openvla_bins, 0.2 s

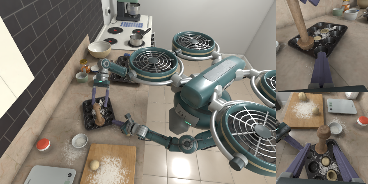R -219 69 916, -12 99 2, -99 -12 9, 62. L -143 180 976, -73 -10 67, 60 -55 58, 0. Camera 1763, 2 -71 -70

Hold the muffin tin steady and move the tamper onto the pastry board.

127 134 130 128 128 128 198 128 128 128 128 128 128 2
